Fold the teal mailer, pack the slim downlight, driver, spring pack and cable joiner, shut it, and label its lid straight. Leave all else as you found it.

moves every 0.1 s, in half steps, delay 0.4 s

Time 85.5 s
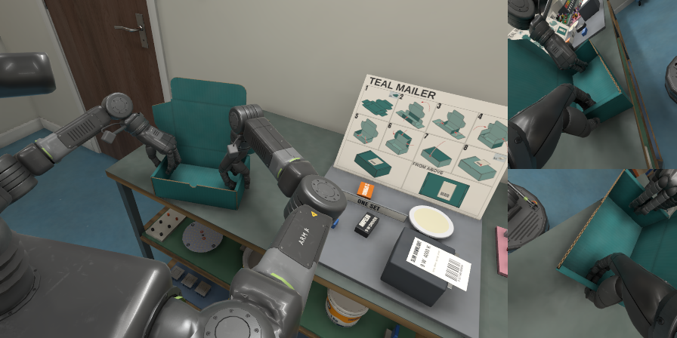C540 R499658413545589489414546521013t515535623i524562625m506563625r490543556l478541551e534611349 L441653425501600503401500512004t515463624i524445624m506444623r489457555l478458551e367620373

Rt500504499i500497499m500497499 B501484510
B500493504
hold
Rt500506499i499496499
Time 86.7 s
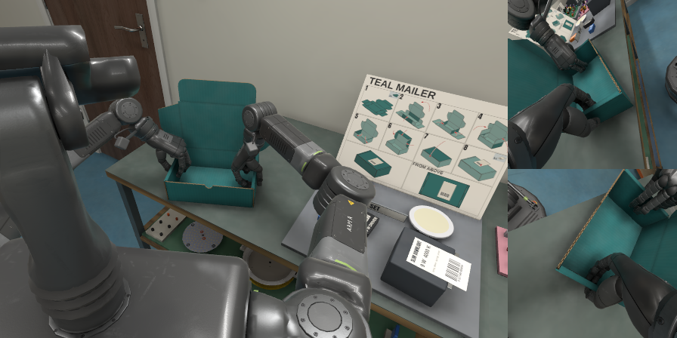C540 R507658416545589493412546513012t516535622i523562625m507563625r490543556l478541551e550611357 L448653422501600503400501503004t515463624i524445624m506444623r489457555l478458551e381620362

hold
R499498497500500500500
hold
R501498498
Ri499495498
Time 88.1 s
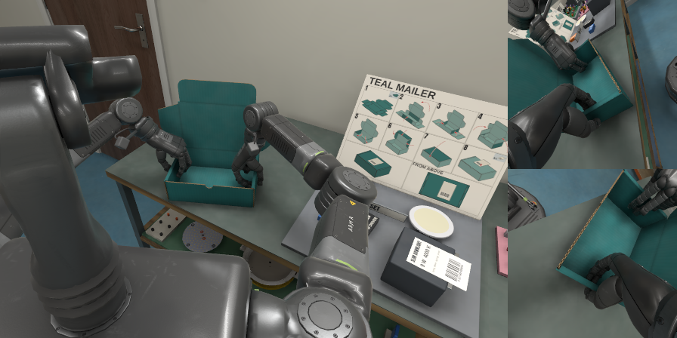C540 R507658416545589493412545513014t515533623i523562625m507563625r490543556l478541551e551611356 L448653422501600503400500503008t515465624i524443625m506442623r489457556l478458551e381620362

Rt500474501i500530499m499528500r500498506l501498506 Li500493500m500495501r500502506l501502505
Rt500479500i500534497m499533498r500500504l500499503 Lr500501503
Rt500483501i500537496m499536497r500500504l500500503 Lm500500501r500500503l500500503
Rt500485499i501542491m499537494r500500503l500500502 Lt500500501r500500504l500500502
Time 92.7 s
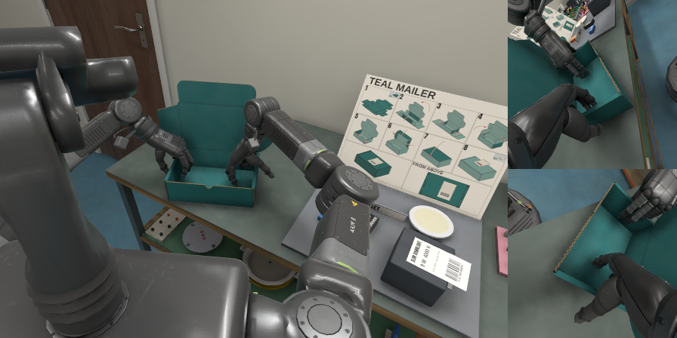C540 R505654417540592496409540514096t515488623i524605624m506608624r490540566l479540559e551610356 L448652421501600504400501503032t515477625i524430625m506430626r490460566l479461559e381620362

R507436500499502521500 L494436506495498501500
R508394498506504536500m500498500 L494416499496496500500r499500499
R552406480509516536500m499498498 L474422489499478497500
R600444465508528526500e605504437 L450442486503458495500
R633476456503538514500 L435462484505444491500
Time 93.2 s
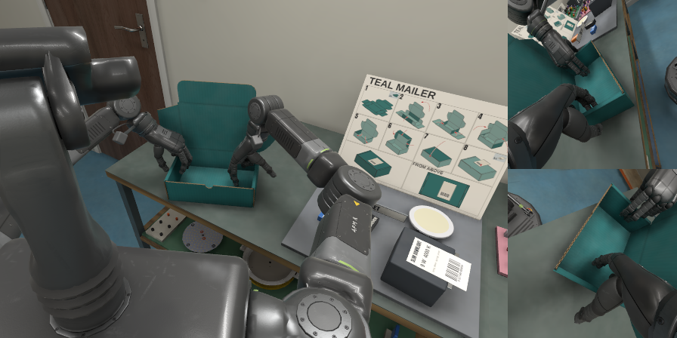C540 R506652417536593494408536514096t515488623i524605624m507608627r490540566l479540559e552610356 L447649423500600502400500502032t515477625i524430625m506430626r491460567l479461560e381619363

R642488454502540508500 L433472483506440490500
R641494456501540505500 L431480482504440489500
R642496454502540504500 L430480484503440490500
R639496455502540504500 L433478483503440490500e431490440
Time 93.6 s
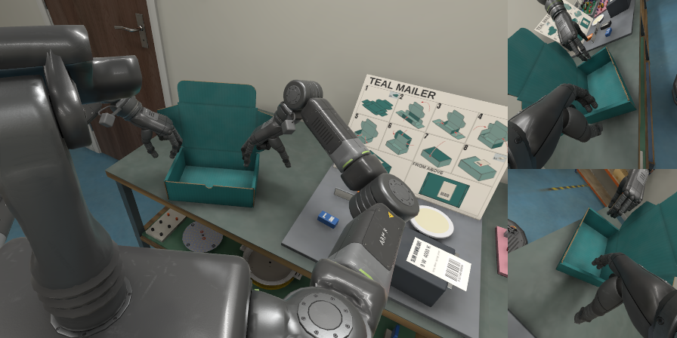C540 R518636413514599497405515528096t515488623i524606624m506606625r490540566l479540559e567608349 L440634421502600503402503483032t515477625i524430625m506430626r490460566l479461559e375614361

R642496454502540504500 L433480483505440491500
R639494455502538504500e553480408 L434480482505440491500
R642494454501540503500e545476408 L435480484505442491500
R639494455501540503500e536474417 L458486489504462493500
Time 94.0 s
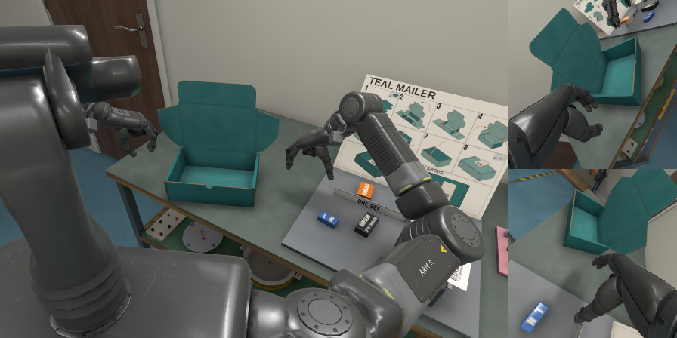C540 R547634404509599495417510554096t515488623i524606624m506606625r490540566l479540559e586610330 L426630418507599508418510444032t515477625i524430625m506430626r490460566l479461559e358615349

R638494457502540504500 L481496496500484496500
R641494456503540502500
R639496455503540502500 L500500500
R637500454502538504500
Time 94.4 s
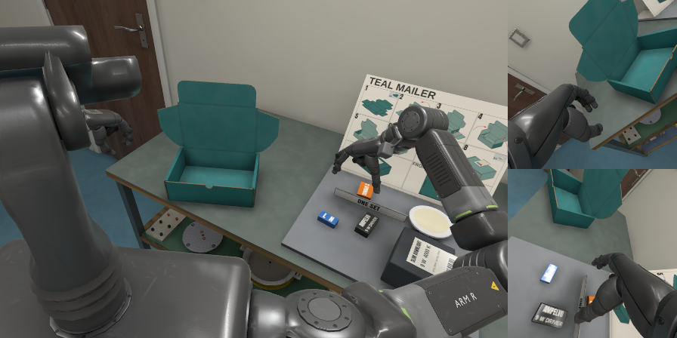C540 R575633395505600495435507576096t515488623i524606624m506606625r490540566l479540559e598606310 L413626415508598516448517417032t515477625i524430625m506430626r490460566l479461559e346612337

R632510455502538504500
R597552467502528501500
R553594481500516500500
R519580492500506500500
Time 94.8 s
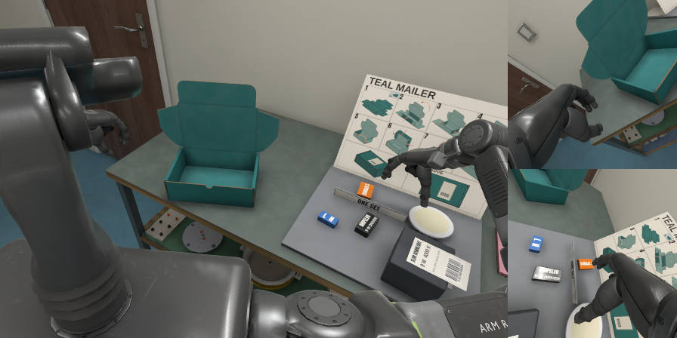C540 R604633386501600496458504591096t515488623i524606624m506606625r490540566l479540559e603602295 L413626415509598516451518415032t515477625i524430625m506430626r490460566l479461559e345612336

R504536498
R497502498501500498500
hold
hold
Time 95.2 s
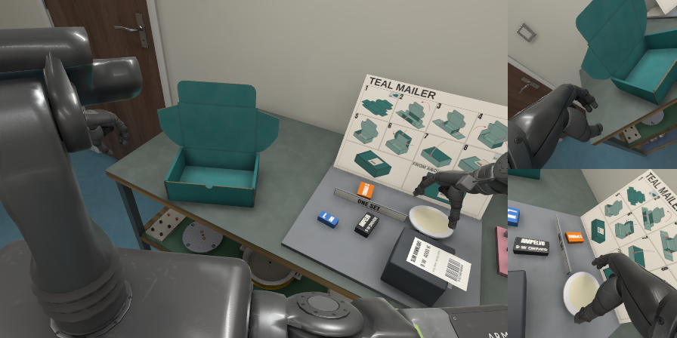C540 R621645381498600497474503597096t515488623i524606624m506606625r490540566l479540559e604600288 L413626415509598516451518415032t515477625i524430625m506430626r490460566l479461559e345612336

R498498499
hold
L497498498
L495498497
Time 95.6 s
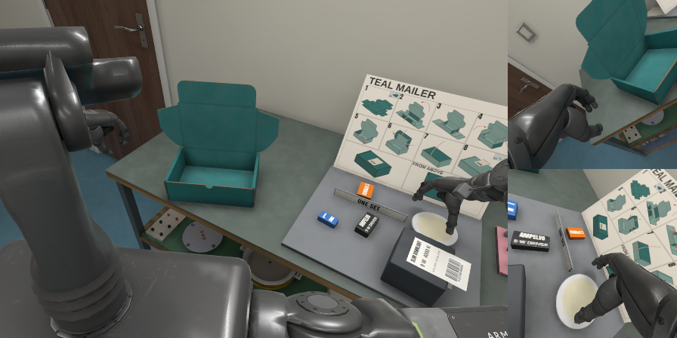C540 R621647381499600497475502597096t515488623i524606624m506606625r490540566l479540559e604600287 L413626415509598516451518415032t515477625i524430625m506430626r490460566l479461559e345612336

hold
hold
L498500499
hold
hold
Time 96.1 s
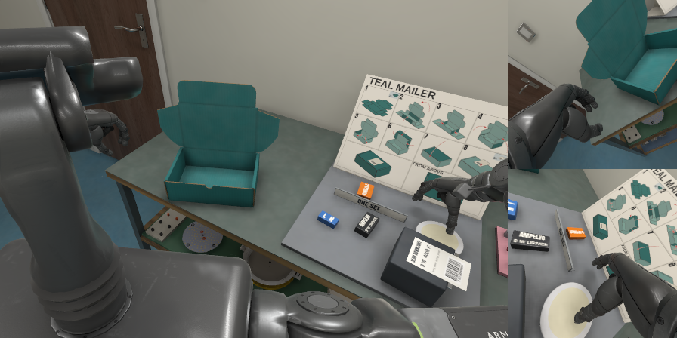C540 R621648381499600497475502597096t515488623i524606624m506606625r490540566l479540559e604600287 L412626415509598515451518415032t515477625i524430625m506430626r490460566l479461559e345612335

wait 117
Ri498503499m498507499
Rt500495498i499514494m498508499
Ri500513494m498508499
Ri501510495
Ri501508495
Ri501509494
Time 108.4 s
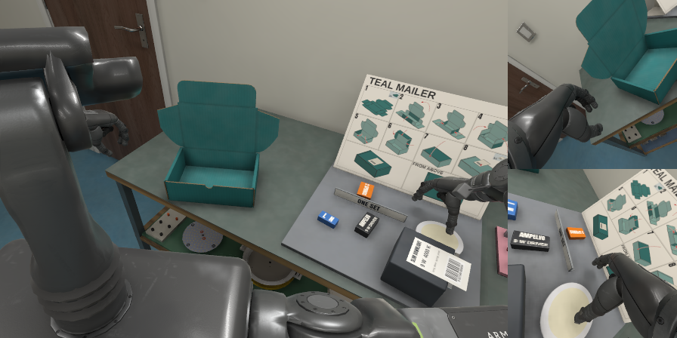C540 R621648381499600497475502597096t515488623i523607623m505610625r490540566l479540559e604600287 L412626415509598515451518415032t515477625i524430625m506430626r490460566l479461559e345612335

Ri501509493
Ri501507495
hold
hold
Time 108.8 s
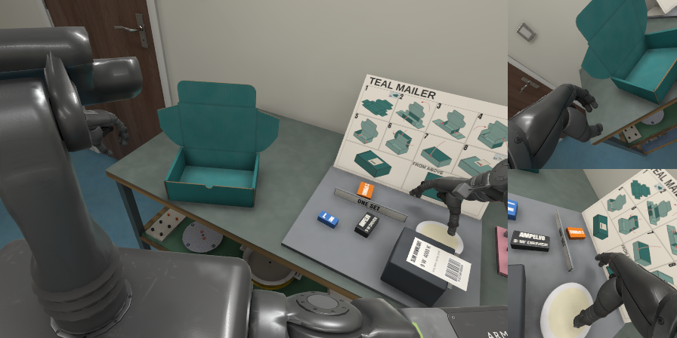C540 R621648381499600497475502597096t515483621i523622616m504615624r490540566l479540559e604600287 L412626415509598515451518415032t515477625i524430625m506430626r490460566l479461559e345612335

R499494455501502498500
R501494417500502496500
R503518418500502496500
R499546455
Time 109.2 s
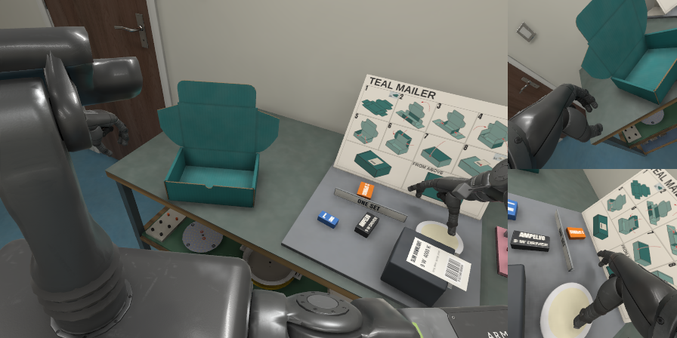C540 R621648381499600497475502597096t515482621i524631610m504615624r490540566l479540559e604600287 L412626415509598515451518415032t515477625i524430625m506430626r490460566l479461559e345612335

R499556486
R499542497
R498524499
hold
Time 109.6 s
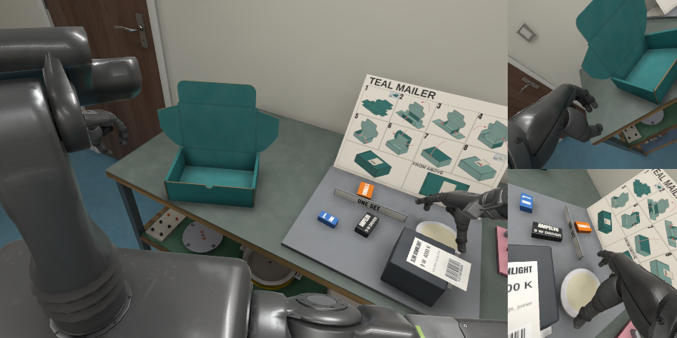C540 R622650368501600498476503597096t515483621i524631610m504615624r490540566l479540559e604591275 L412625415509598516451518415032t515477625i524430625m506430626r490460566l479461559e345612335

R499500497
Rm500499501
hold
Rt500499500m500501500
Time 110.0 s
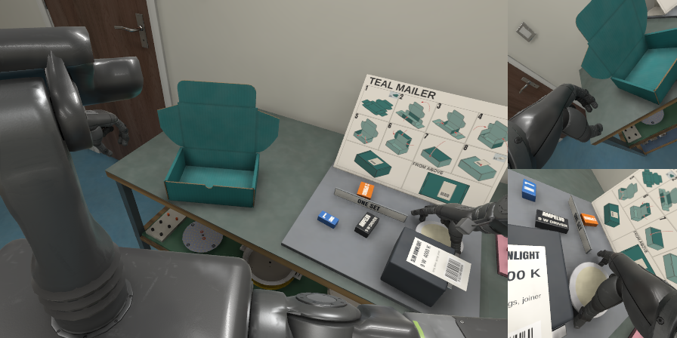C540 R622658367501600498476502597096t515483621i524631610m504615624r490540566l479540559e604591275 L412626415509598515451518415032t515477625i524430625m506430626r490460566l479461559e345612335

Rt500510503
Rt498511503
Rt497524505
Rt493538504m500498500
Rt491537503m500496501
Rt492530501m500492502
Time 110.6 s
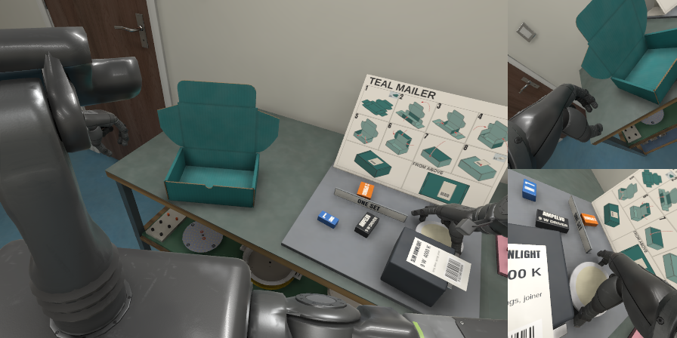C540 R622658367501600498476502597096t515486622i524631610m504616624r490540566l479540559e604591275 L412626415509598516451518415032t515477625i524430625m506430626r490460566l479461559e345612335

Rt491524499m500484505
Rm500484505
Rt497522500m500483506
Rt506521501
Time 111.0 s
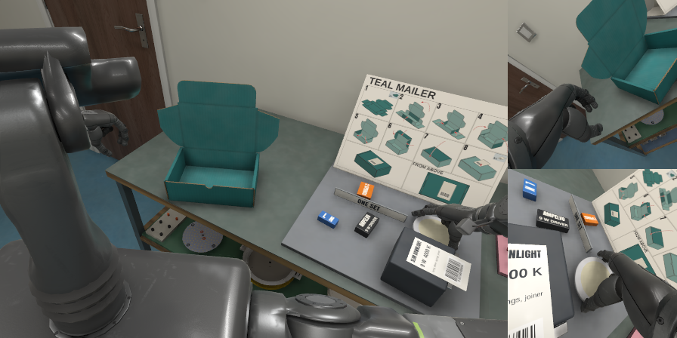C540 R622658367501600497476503597096t508507627i524631610m504625620r490540566l479540559e604591275 L412626415509598516451518415032t515477625i524430625m506430626r490460566l479461559e345612335

Rt514520502m499483506
hold
hold
R496496500
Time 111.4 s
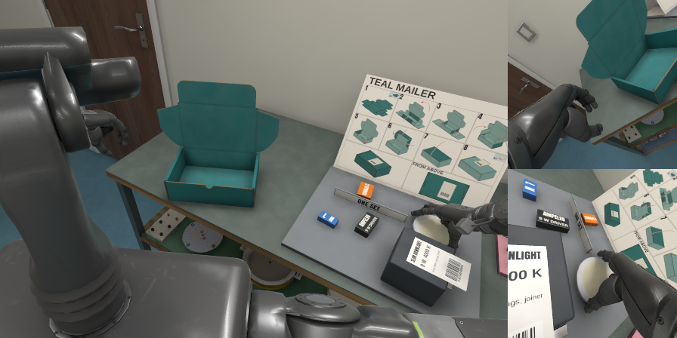C540 R622658367501600497476503597096t502507626i524631610m504626619r490540566l479540559e604591275 L412626415509598516451518415032t515477625i524430625m506430626r490460566l479461559e345612335

R496490500
R496482500
R497474501
R498468499
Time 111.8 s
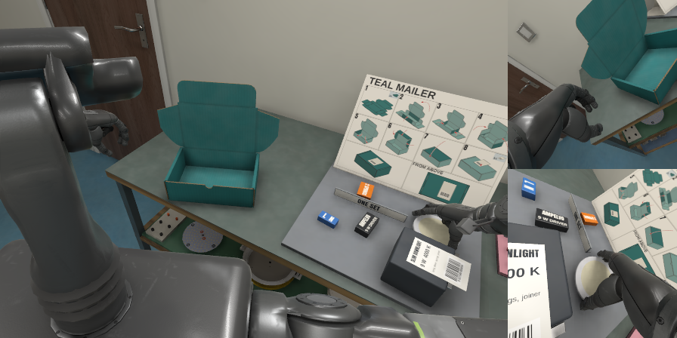C540 R622657367501600497476503597096t512508627i524631610m502626619r490540566l479540559e604591275 L412626415509598516451518415032t515477625i524430625m506430626r490460566l479461559e345612335

R498464499
R498450499
R497432501
R492410502
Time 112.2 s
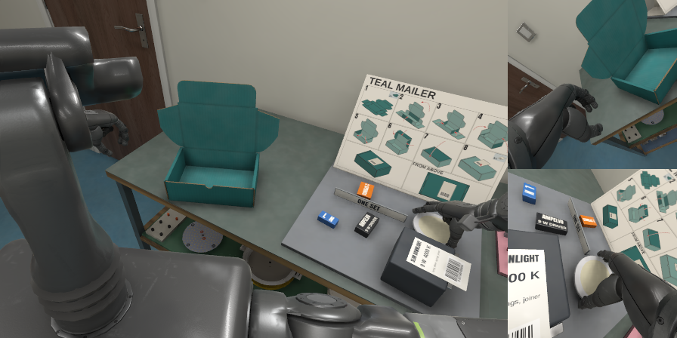C540 R622654367501600497476503597096t516509628i524631610m502626619r490540566l479540559e604590275 L412626415509598515451518415032t515477625i524430625m506430626r490460566l479461559e345612335

R477396507500498500500
R443420522500494500500
R405454539500488500500
R385486548500486500500
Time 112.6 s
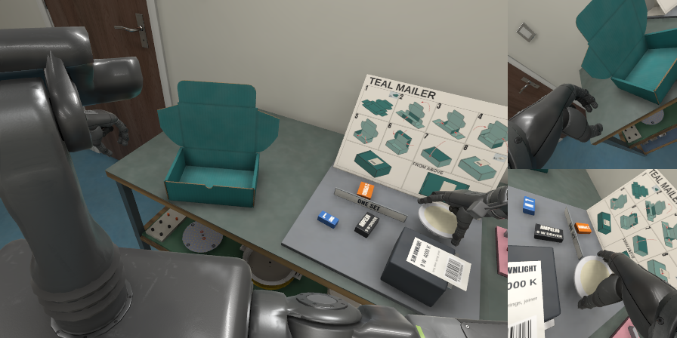C540 R622644367501600497476503597096t516509628i524631610m502626619r490540566l479540559e604589274 L412626415509598516451518415032t515477625i524430625m506430626r490460566l479461559e345612335

R380496552500486500500
R379500551502486501500e501542557
R380500549502484501500e496542565
R378500548502484501500e491542574
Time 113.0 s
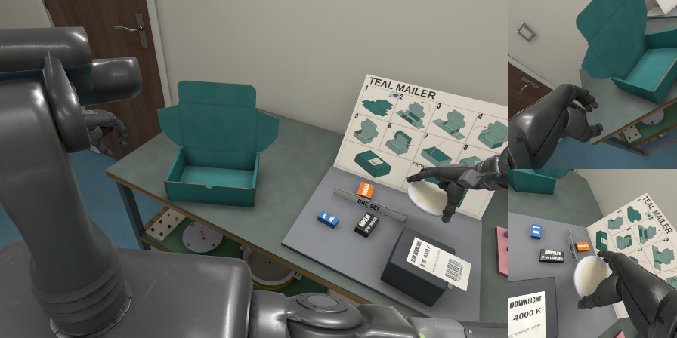C540 R608630373501600497470503595096t516509628i524631610m501626619r490540566l479540559e604590276 L412626415509598516451518415032t515477625i524430625m506430626r490460566l479461559e345612335

R380502549500486500500e485544584
R380502549500486500500
R380502549502486501500
R380500549502484501500
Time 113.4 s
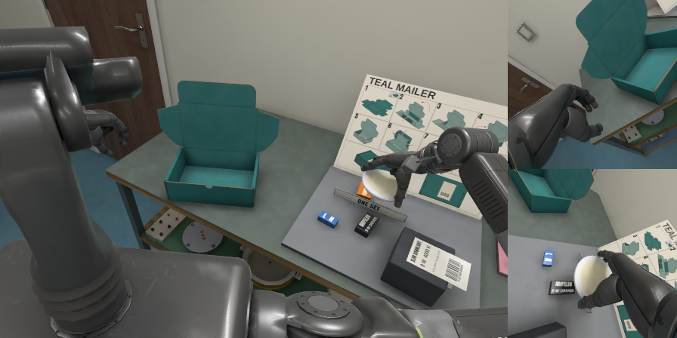C540 R584631383501600498460503592096t516509628i524631610m501626619r490540566l479540559e604599287 L412626415509598515451518415032t515477625i524430625m506430626r490460566l479461559e345612335

R380500549502484501500
R381500548500486500500
R381502548500486500500
R380500549502486501500e438510591
